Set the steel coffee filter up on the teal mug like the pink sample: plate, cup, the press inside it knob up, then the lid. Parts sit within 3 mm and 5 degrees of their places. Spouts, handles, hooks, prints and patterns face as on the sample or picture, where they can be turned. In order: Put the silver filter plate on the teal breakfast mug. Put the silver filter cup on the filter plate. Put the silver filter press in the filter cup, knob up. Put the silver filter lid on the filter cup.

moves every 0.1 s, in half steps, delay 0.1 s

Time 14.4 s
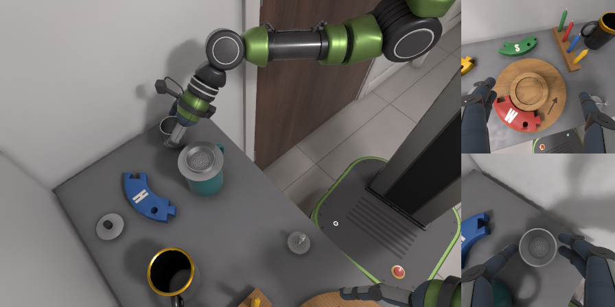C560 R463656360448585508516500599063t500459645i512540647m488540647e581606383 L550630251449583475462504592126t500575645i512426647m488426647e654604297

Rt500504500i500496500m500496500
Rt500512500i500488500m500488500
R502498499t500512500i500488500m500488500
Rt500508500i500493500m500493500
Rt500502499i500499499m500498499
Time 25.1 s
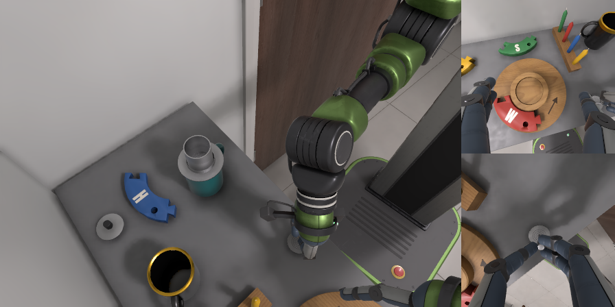C560 R532655296500600500497500600001t500491644i512509646m488510646e587606380 L551630251449583475462504592126t500575645i512426647m488426647e654604297

R499454503i500496499
R487422510500504500500
R470406521502508499500
R447404538502514499500i500495498m500493498
R429414551502520499500
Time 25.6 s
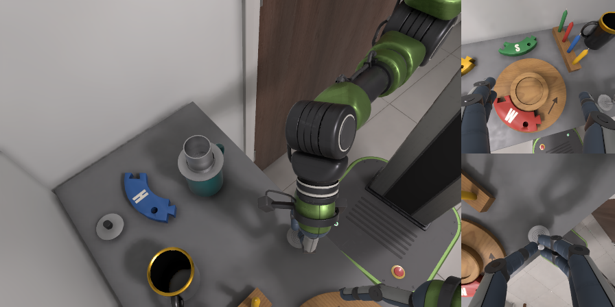C560 R529643298500600500499500600001t500491645i512509646m488510646e585606378 L551630251449583475462504592126t500575645i512426647m488426647e654604297

R417424559503524501500
R413428563503524501500
R413432563503524501500t500507497m500494497
R413430563503524501500
R413432563503524501500
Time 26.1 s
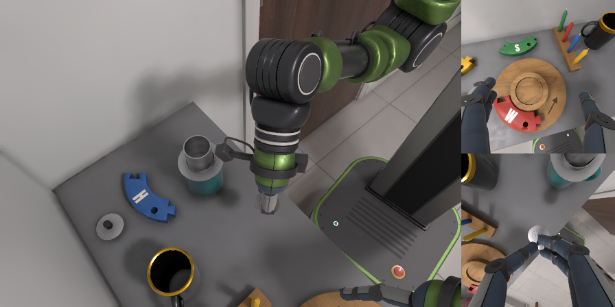C560 R512627310500600501516499599000t500491645i512508646m488510646e577605375 L551630251449583475462504592126t500575645i512426647m488426647e654604297

R413432563502524499500
R411432564502526499500
R414432562503524501500
R423442556503522501500
R436458548503518501500
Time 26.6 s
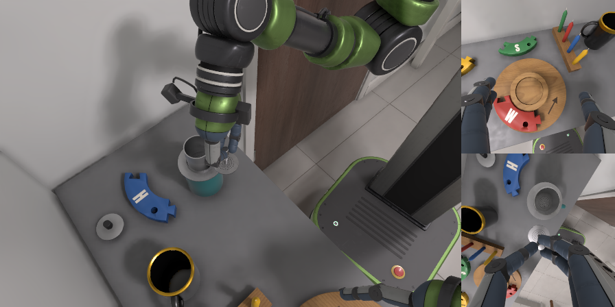C560 R491612324501600502535498594000t500492645i512508646m488510646e563602371 L550630251449583475462504592126t500575645i512426647m488426647e654604297

R457486531503514501500
R475510518
R491516509
hold
R503502501
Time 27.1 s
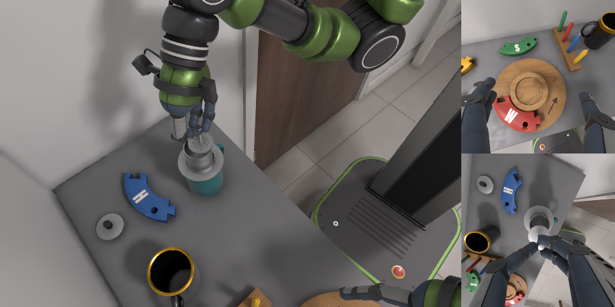C560 R485612329501600503540497591000t500492645i512508646m488510646e559601372 L550630251449583475462504592126t500575645i512426647m488426647e654604297

hold
hold
hold
R494502505504500498500
R487506510505500497500
R485514511505500497500
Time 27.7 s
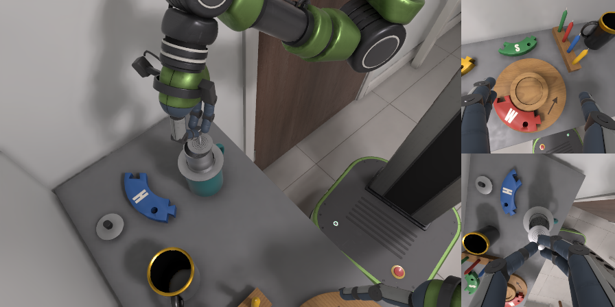C560 R484612329502600505540495591000t500492645i512508646m488510646e559600371 L551630251449583475462504592126t500575645i512426647m488426647e654604297

R491522509
R495522504502500499500
R501520502
R503518501
R503520501
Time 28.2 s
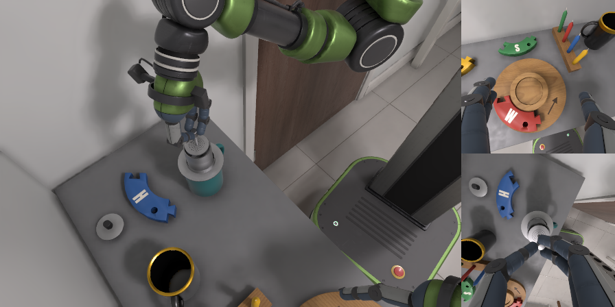C560 R482617330503600506540493591000t500492645i512508646m488510646e559600372 L550630251449583475462504592126t500575645i512426647m488426647e654604297

R503528501
R503538501
R503544501
R503546501
R503540501
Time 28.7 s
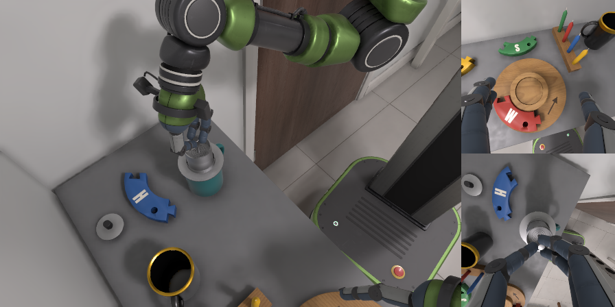C560 R482625330503600506540493591000t500492645i512508646m488510646e562602373 L550630251449583475462504592126t500575645i512426647m488426647e654604297

R503532501
R503518501
R503508501
hold
hold
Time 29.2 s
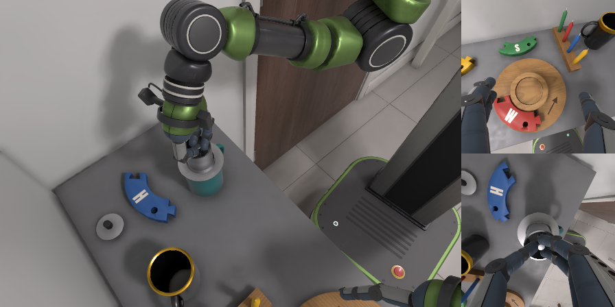C560 R482630331503600506540493591000t500492644i512508646m488510646e563602374 L550630251449583475462504592126t500575645i512426647m488426647e654604297

hold
R502496499
R502494499m500494498
R503492501t500504499i500497499m500496499
R503486501t500499500i500501500m500499500
R503468501t500496501i500503501m500501500
R502452499m500501500
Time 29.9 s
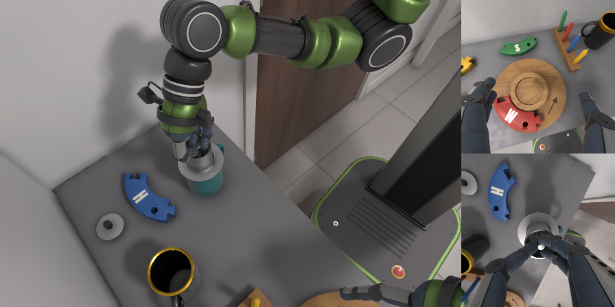C560 R482627330503600506540493591003t500490645i512509646m488511647e563602373 L550630251449583475462504592126t500575645i512426647m488426647e654604297

R494452496500496504500t500497501i500503501m500501500
R484468490502488508500i500502500
R469490481504478514500t500499500i500501500
R458508471505470520500t500496500i500504500m500504500
R449518467505466524500t500491500i500509500m500509500
